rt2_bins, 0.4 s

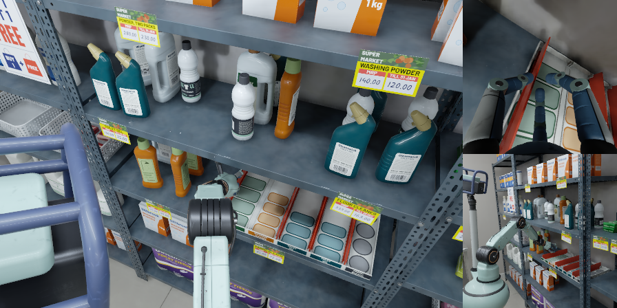R 728 281 87, 83 0 -56, 0 -100 0, 24, tips 0 -20 147, 17 10 146, -17 10 147. Base. Camera -85 -71 1071, 66 30 -69, 41 -91 0

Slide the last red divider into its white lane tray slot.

0 132 128 118 128 128 128 213 128 128 128 128 128 128 128 128 128 128 128 128
